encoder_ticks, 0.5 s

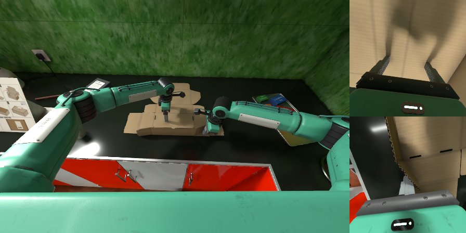R joints 62 46 -85 110 70 -73 -24, 505 -168 31, 1 17 -98, 100 -4 1, 0. L joints 72 15 -92 71 75 -78 -36, 656 43 15, 0 1 -100, -100 5 0, 100. Torso joints 710. Base. Head 0 52. Camera 129 -2 654, 62 0 -79, -1 -100 0
2755,2576,1078,3304,2845,1219,1779,0,2867,2221,998,2851,2905,1161,1641,100,710,0,0,2048,2045,2638

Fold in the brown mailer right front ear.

2780,2461,1076,3205,2853,1203,1793,0,2861,2220,994,2848,2901,1168,1641,101,709,0,0,2048,2044,2638
